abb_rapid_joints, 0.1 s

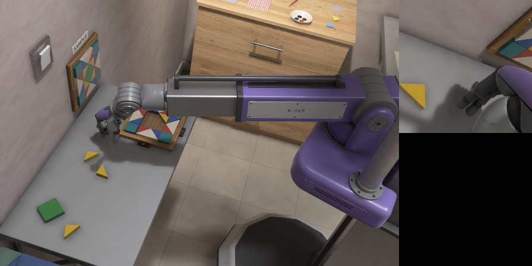R joints -31 83 166 -21 -63 48, 680 333 63, -15 2 -99, 97 -18 -15, 33, tips 15 24 122, 24 72 123, 7 72 123, -8 31 79, -18 32 71. Torso joints 699. Base. Camera 68 1003 1071, 29 -62 -73, -84 -53 12
MoveAbsJ [-31.3,82.9,166.3,-21.0,-62.8,48.1], vmax, fine, tool0;
g_MoveTo 33.4;
Set_thumb [15.0,23.6,121.8];
Set_index [23.5,72.1,123.5];
Set_middle [6.6,71.9,123.2];
Set_ring [-8.4,31.2,78.6];
Set_little [-18.5,32.3,70.7];
Set_torso [698.8];
Set_base [0.0,0.0,0.0];

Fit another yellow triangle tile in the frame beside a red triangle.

MoveAbsJ [-34.2,82.6,202.4,-24.7,-64.2,56.3], vmax, fine, tool0;
g_MoveTo 33.0;
Set_thumb [15.2,24.4,121.7];
Set_index [23.5,72.2,123.5];
Set_middle [6.6,72.1,122.6];
Set_ring [-9.3,31.0,78.2];
Set_little [-18.0,32.9,71.0];
Set_base [-0.2,-0.1,0.0];
